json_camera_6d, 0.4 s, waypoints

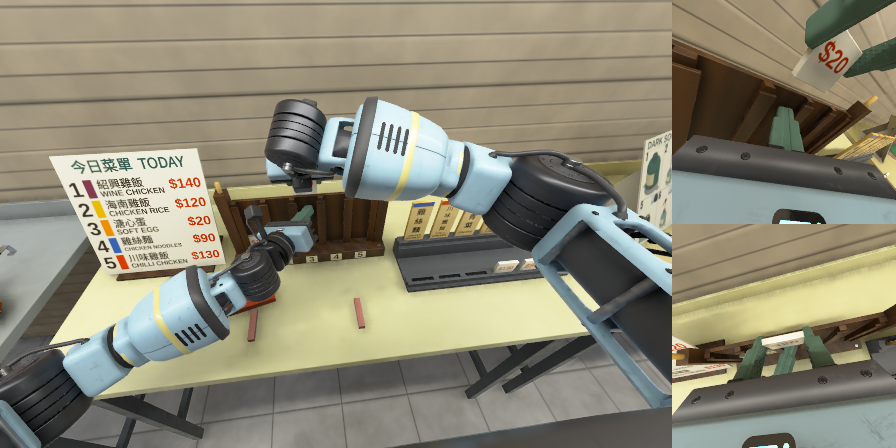R -67 -94 540, -8 8 99, 99 -8 8, 51. L -67 -30 606, 35 -57 74, 89 -3 -45, 0. Base. Head -7 44. Camera 1364, 0 -72 -69
{"right": {"position": [-0.067, -0.094, 0.540], "rotation": [-0.086, -0.993, 0.076, 0.993, -0.080, 0.082], "gripper": 0.051}, "left": {"position": [-0.067, -0.030, 0.606], "rotation": [-0.285, -0.818, -0.500, 0.891, -0.033, -0.454], "gripper": 0.000}, "base": [0.000, 0.000, 0.000], "head": [-0.114, 0.768]}

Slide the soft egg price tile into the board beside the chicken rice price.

{"right": {"position": [-0.067, -0.092, 0.555], "rotation": [-0.086, -0.994, 0.066, 0.993, -0.080, 0.088], "gripper": 0.040}, "left": {"position": [-0.066, -0.029, 0.605], "rotation": [-0.285, -0.818, -0.500, 0.890, -0.033, -0.454], "gripper": 0.000}, "base": [0.000, 0.000, 0.000], "head": [-0.114, 0.768]}
